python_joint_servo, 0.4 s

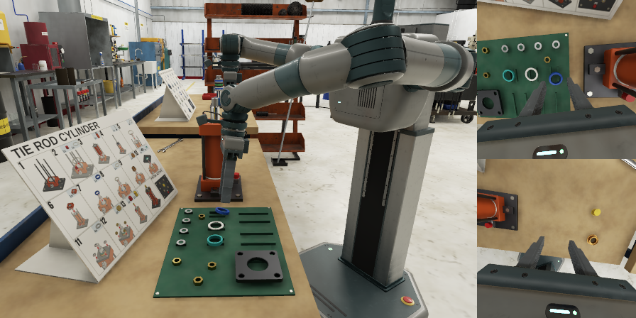R joints 122 74 -114 136 -80 88 -90, 401 -369 191, 0 0 -100, -50 -87 0, 60. L joints 96 13 -110 93 -95 71 -123, 635 2 58, 16 2 -99, -41 -91 -9, 52. Torso joints 637. Base. Camera 1016 679 430, -50 -80 -33, -85 53 1
right.servo_j([2.131, 1.297, -1.995, 2.378, -1.389, 1.544, -1.570])
right.gripper.move(0.060)
left.servo_j([1.678, 0.222, -1.922, 1.623, -1.652, 1.232, -2.153])
left.gripper.move(0.052)
torso.move(0.637)
base.move(0.000, 0.000, 0.000)

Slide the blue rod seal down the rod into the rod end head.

right.servo_j([2.063, 1.588, -2.070, 2.445, -1.585, 1.571, -1.758])
left.servo_j([1.678, 0.221, -1.922, 1.621, -1.651, 1.233, -2.154])
